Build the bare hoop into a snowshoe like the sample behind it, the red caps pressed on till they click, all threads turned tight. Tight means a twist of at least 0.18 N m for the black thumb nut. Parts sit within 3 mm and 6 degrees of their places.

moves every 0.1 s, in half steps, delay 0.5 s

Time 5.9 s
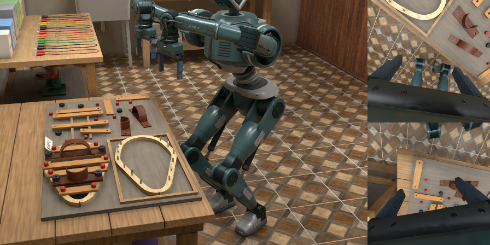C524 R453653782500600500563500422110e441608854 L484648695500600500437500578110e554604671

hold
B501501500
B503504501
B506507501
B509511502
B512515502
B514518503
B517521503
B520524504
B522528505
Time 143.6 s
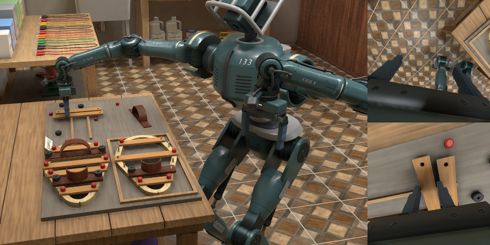C524 R370703730500600500475500597036e442631742 L554648550500600500430500571110e625617559

hold
hold
hold
R500500500
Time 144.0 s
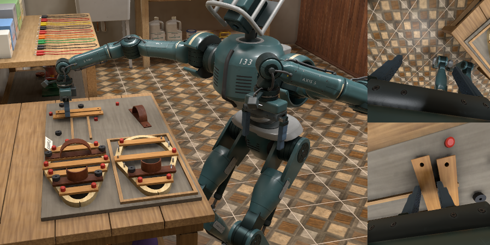C524 R370705730500600500476500597036e442632741 L554648550500600500430500571110e625617559

R501490501
R500488500
hold
R500498500
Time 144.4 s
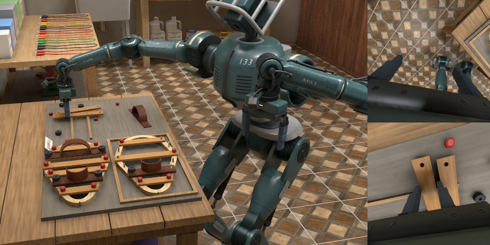C524 R370705730499600501476499597036e441632741 L554648550500600500430500571110e625617559

hold
R497498500499498501506
R483498496497500508500
R468496491495502515500
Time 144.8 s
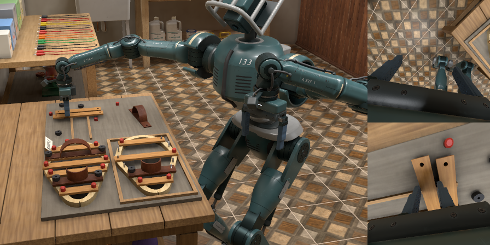C524 R370703730500600501475499597036e442631742 L554648550500600500430500571110e625617559

R451496487496502522500e494496487 Le500502500
R440496484494500527500
R444496486494500524500
R457500490495500518500
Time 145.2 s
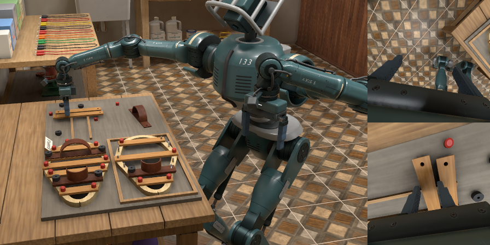C524 R369703730499600500475500597042e442631742 L554648550500600500430500571110e625617559

R475504493
R489508497
R496514498
R499516501
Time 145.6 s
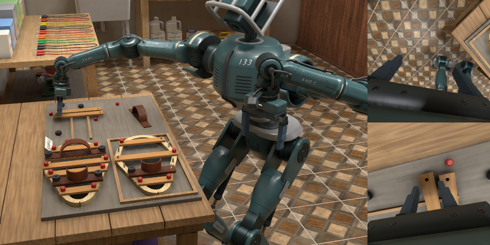C524 R359702727482598496476500597042e440631738 L554648550500600500430500571110e625617559

R500516500
R500514500
R502508496
R502504493
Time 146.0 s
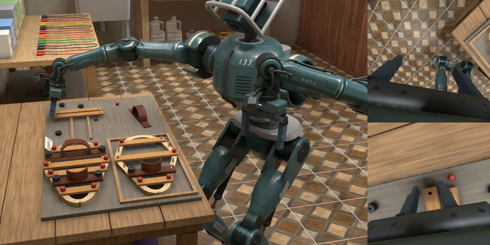C524 R354703726477597494476500597042e439633735 L554648550500600500430500571110e625617559

R503500489
R504500486
R504500486
R504500486
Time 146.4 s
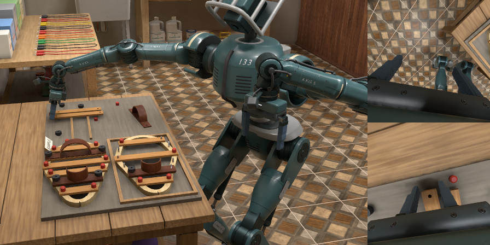C524 R354706726477597494476500597042e439635734 L554648550500600500430500571110e625617559

R502500490
R500498494
R501492499
R501484501
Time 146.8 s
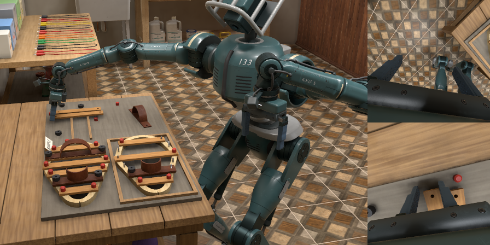C524 R354706723476597494476500597042e439634735 L554648550500600500430500571110e625617559

R507476507501498499500
R515470508503496495500
R533468513504494486500
R547470517505492479500
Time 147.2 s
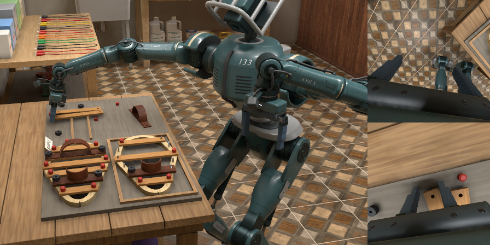C524 R355706722477597494476500597042e439633735 L554648550500600500430500571110e625617559

R553478523508490476500
R553486520508490476500
R542494516505492482500
R526500511502494487500
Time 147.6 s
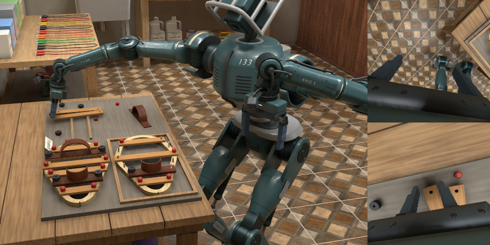C524 R357701723479598495474499596042e441630739 L554648550500600500430500571110e625617559

R512502505
hold
hold
hold
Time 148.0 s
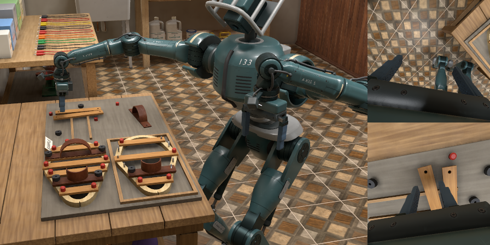C524 R368696727496600499467499594042e442628743 L554648550500600500430500571110e625617559

R500510500
R500520500
R500534500
R500540500
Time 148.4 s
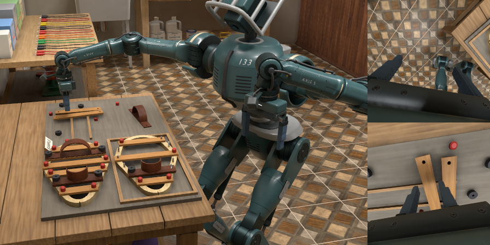C524 R371697728500600500465500594042e442628743 L554648550500600500430500571110e625617559

R500536500
R500526500
R500514500
hold
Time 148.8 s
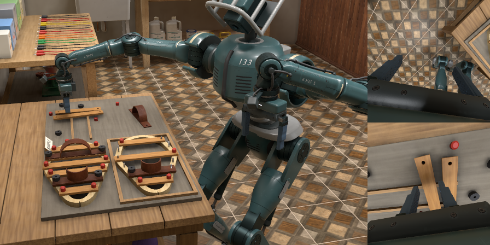C524 R371701728500600500465500594042e442630743 L554648550500600500430500571110e625617559

hold
R500500500500500500460
R500500500500500500460
R500500500500500500463
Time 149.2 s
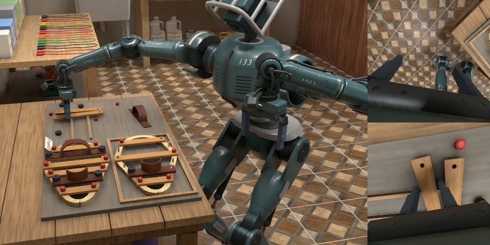C524 R371707728500600500465500594042e441632741 L554648550500600500430500571110e625617559

hold
hold
hold
R500484500
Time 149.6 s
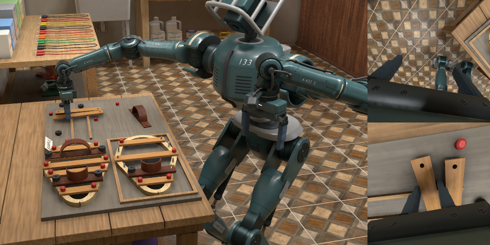C524 R371707728500600500465500594033e441632741 L554648550500600500430500571110e625617559

R503464497
R515444484500502500500
R533436465
R558448442500502500500
R577468424501504499500
R585486416
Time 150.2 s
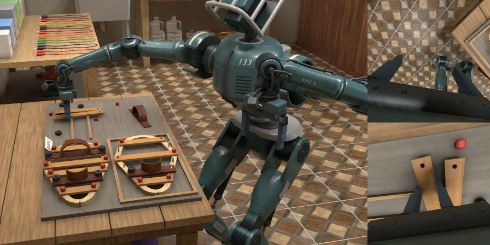C524 R371704728500600500465500594033e442631743 L554648550500600500430500571110e625617559

R586496413499504499500e512496513
R587500411499504499500e504494504
R590502409499504499500e497494494
R589502410
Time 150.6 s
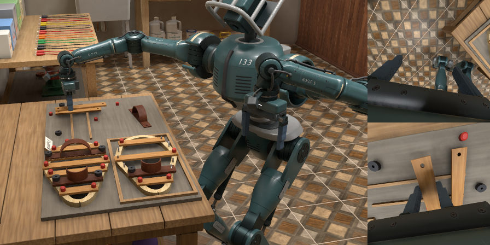C524 R380693718499600500467500594033e447628752 L554648550500600500430500571110e624617559

R590502409499504499500
R589502410500504497500
R589502410500504497500
R589502410499504499500e473480443
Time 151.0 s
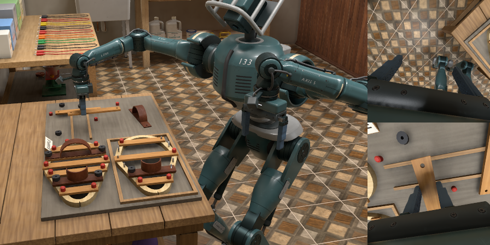C524 R398692699499600500470500595033e448627753 L554648550500600500430500571110e625617559

R588502413499504499500
R590500409499504499500
R587504411
R580506421499502499500e481486415
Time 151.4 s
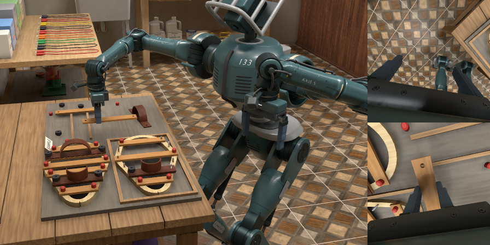C524 R417692679500600500472500596033e444625746 L554648550500600500430500571110e624617559

R569508433499502499500e487486423
R547514453
R527518473
R511512488
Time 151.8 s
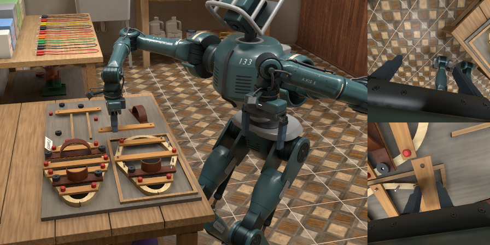C524 R436692660499600500475500597033e438621730 L554648550500600500430500571110e625617559

hold
hold
hold
hold
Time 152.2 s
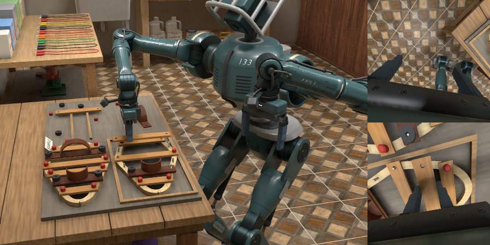C524 R448695647500600500476500597033e436620717 L554648550500600500430500571110e625617559

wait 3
R497502500
R497506500
R500510500
R503510500
R500510500
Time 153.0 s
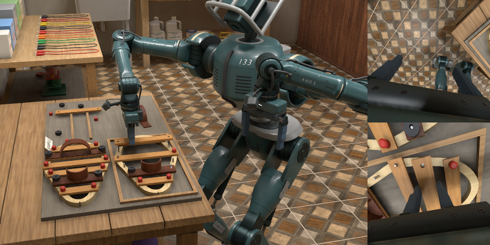C524 R449696646500600500476500597033e436620717 L554648550500600500430500571110e625617559

R500510500
R500510500
R500512500
R500512500
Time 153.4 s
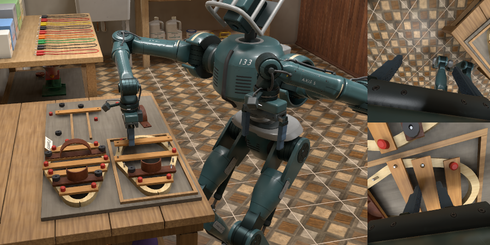C524 R449697646500600500476500597033e436621716 L554648550500600500430500571110e625617559

R500510500
R500510500
R500510500
R500510500
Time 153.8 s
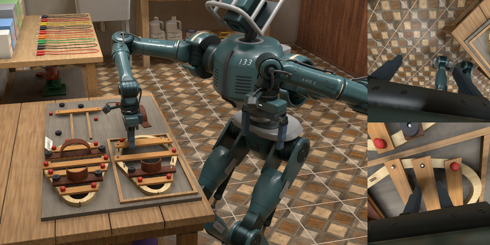C524 R449700646500600500476500597033e436622716 L554648550500600500430500571110e625617559

R500510500
R500510500
R500500500
hold
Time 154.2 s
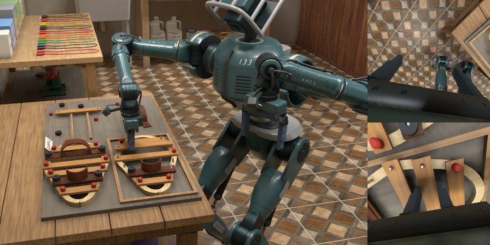C524 R449702646500600500476500597033e435623715 L554648550500600500430500571110e625617559

hold
hold
hold
hold
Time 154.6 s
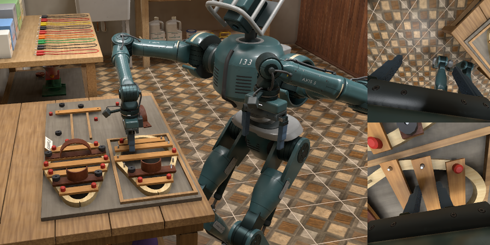C524 R449703646500600500476500597033e435623715 L554648550500600500430500571110e625617559

R500486500
R500472500
R500466500
R500472500
R500482500
hold
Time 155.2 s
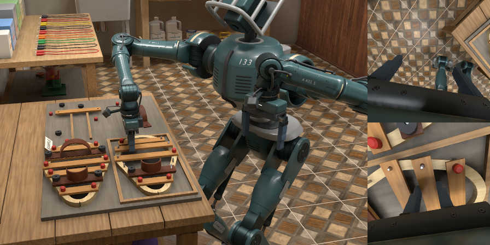C524 R449702646500600500476500597033e435623716 L554648550500600500430500571110e625617559

hold
hold
hold
hold
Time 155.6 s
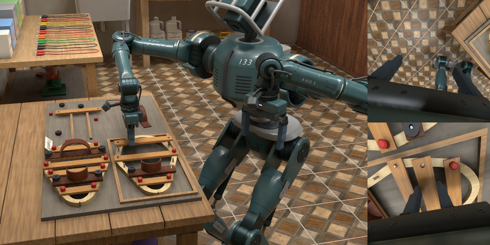C524 R449696646500600500476500597033e436621717 L554648550500600500430500571110e625617559

R500504500
R501508499
R501510499
R500510500
R499510501
R500510500
R500510500
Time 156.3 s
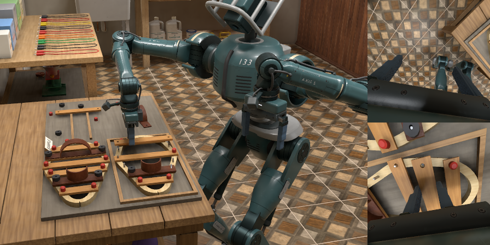C524 R449697646500600500476500597033e436621717 L554648550500600500430500571110e625617559

R500510500
R500510500
R501510499
R500510500
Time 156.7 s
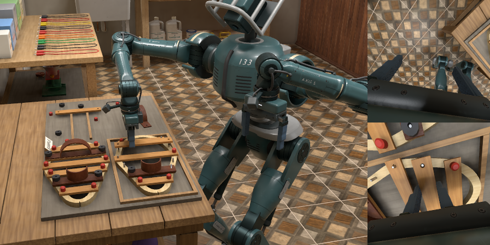C524 R449699646500600500476500597033e436622716 L554648550500600500430500571110e625617559

R500510500
R500510500
R500510500
R500510500
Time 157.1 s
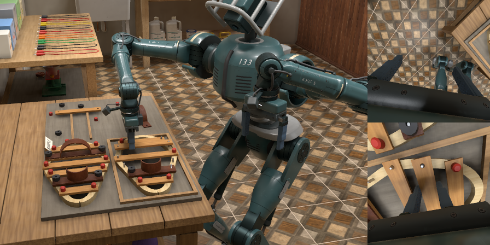C524 R449701646500600500476500597033e435623716 L554648550500600500430500571110e625617559

R500510500
hold
hold
R500502500500500500512
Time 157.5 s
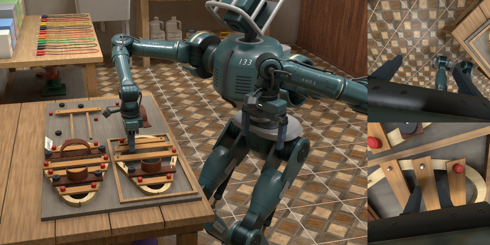C524 R449703646500600500476500597033e435624715 L554648550500600500430500571110e625617559

hold
hold
hold
R500496500
